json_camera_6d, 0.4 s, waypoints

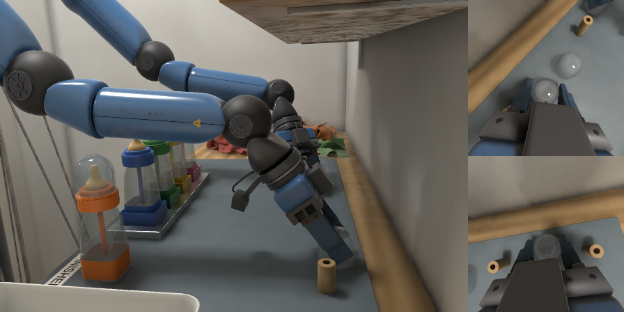R 153 127 575, 61 79 9, -18 25 -95, 52. L 156 62 842, 24 91 -34, -94 12 -32, 51. Base. Camera 306, -5 -97 -24
{"right": {"position": [0.153, 0.127, 0.575], "rotation": [0.768, -0.568, -0.295, -0.182, 0.247, -0.952], "gripper": 0.052}, "left": {"position": [0.156, 0.062, 0.842], "rotation": [0.253, -0.399, -0.881, -0.938, 0.122, -0.325], "gripper": 0.051}, "base": [0.000, 0.000, 0.000]}

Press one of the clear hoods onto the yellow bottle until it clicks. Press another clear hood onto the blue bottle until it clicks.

{"right": {"position": [0.092, 0.056, 0.587], "rotation": [0.782, -0.596, -0.182, -0.039, 0.244, -0.969], "gripper": 0.049}, "left": {"position": [0.092, -0.010, 0.833], "rotation": [0.338, -0.409, -0.847, -0.893, 0.146, -0.427], "gripper": 0.048}, "base": [0.000, 0.000, 0.000]}
